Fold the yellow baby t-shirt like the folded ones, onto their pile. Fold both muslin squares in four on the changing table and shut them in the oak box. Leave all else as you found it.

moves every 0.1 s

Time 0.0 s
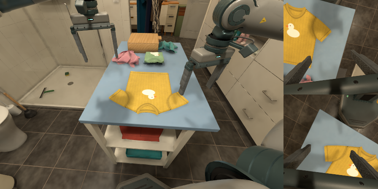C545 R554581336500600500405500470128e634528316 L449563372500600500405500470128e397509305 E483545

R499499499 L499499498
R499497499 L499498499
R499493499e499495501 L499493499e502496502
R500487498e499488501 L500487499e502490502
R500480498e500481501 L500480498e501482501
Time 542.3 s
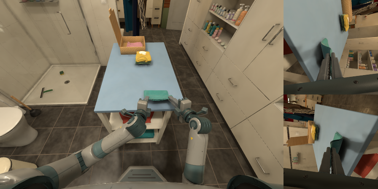C550 R542639362473540588509592461005e548659233 L505639361522539589507408539005e422652271 E500550

R499471519496500500500 L499471519496500500500e510487534
R499472519497500500500 L499471518496499500500e511487533
R499471518497500500500 L499472518496499499500
R499471518497500500500 L498472518496499499500
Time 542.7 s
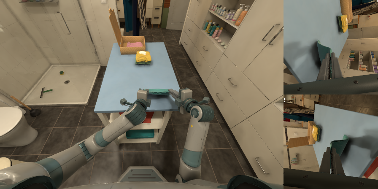C550 R541630368473543586509590457005e548658249 L505630368522543587507410543005e425648282 E500550

R498471517496500500500 L498471518496500500500
R498471518496500500500e504489551 L498471517497500500500
R497472517496500500500e508487550 L498471517497500500500
R497472517496500500500e518486548 L497472516497500500500
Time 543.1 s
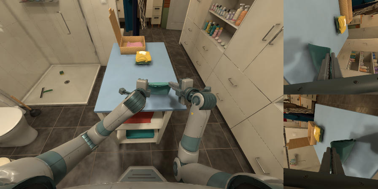C550 R541620375473547584509588453005e549654266 L504620374522547586506412547005e429642292 E500550

R496472515496500500500e524485545 L496471515496500500500
R494471514497500500500e526483543 L494472514496500500500
R492472511497500500500e525482540 L491472512497500500500
R489472509e522481538 L488473509497500500500
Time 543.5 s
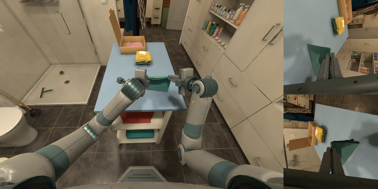C550 R539611380473551582509586450005e556649281 L502611379522551583507414551005e431636301 E500550

R485473507498500500500e519480536 L485472507
R483473506498500500500e516479535 L483473505498500500500
R482473505498500500500e512478535 L481473505498500500500
R481474504497499500500e509477534 L480474504498500500500
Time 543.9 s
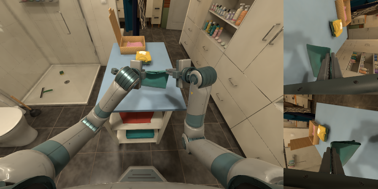C550 R534602382473553581509585448005e562642293 L497602382522553582507415553005e431631307 E500550

R479474503e506476533 L479474503498500500500
R477475503498499500500e504475532 L477475503498499500500
R474476502e504476530 L474475502498499500500
R472477502499500500500e504475529 L472477502
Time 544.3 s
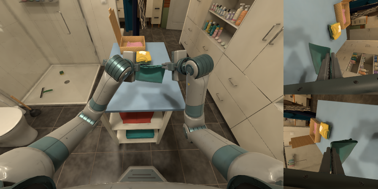C550 R527595384473555579510583446005e564634304 L491595383522554581506416554005e428625312 E500550

R469477501e504474527 L469477501
R467478500e503474527 L467478501
R466479500e500473526 L465479501
R467480500e498475524 L467481500
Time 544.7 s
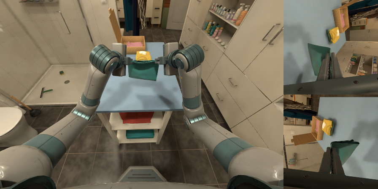C550 R516586384473555579510583445005e565625313 L479587384522555581506417555005e422621315 E500550

R477486500e498481516 L477486500
R488492499 L488492499
hold
hold
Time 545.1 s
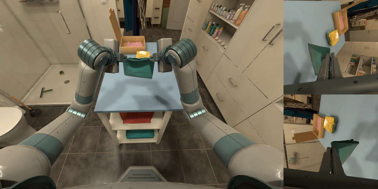C550 R510583385473555579510583445005e564621317 L473584384522555581506417555005e418619316 E500550

hold
hold
hold
hold
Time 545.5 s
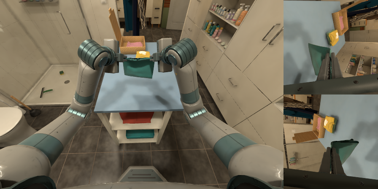C550 R510583385473555579510583445005e564621317 L473584384522555581506417555005e418619316 E500550

hold
hold
hold
hold
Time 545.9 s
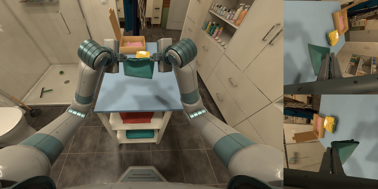C550 R510583385473555579510583445005e564621317 L473584384522555581506417555005e418619316 E500550

hold
hold
hold
hold
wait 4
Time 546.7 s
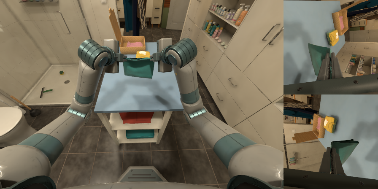C550 R510583385473555579510583445005e564621317 L473584384522555581506417555005e418619316 E500550

B500498502
B500494505
B500488509
B500483513
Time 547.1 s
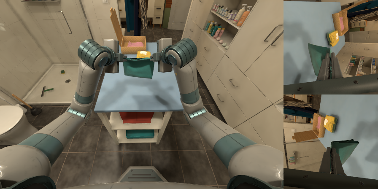C550 R510583385473555579510583445005e565621317 L473584384522555581506417555005e419619316 E500550

L503498499500500500500 B500479516
B501475520
L501499499 B501470524
B501466528
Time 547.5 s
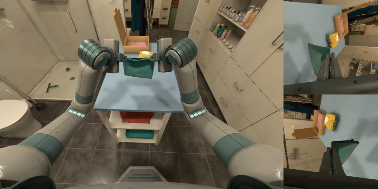C550 R510583385473555579510583445005e564621316 L473584384522555581506417555005e418619317 E500550

B501462531
B501457534
B501453537
B502449540
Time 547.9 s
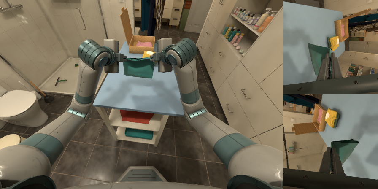C550 R510583385473555579510583445005e563621316 L473584384522555581506417555005e417619317 E500550

B502446543
B503442546
L501499499 B503439549
B503436552
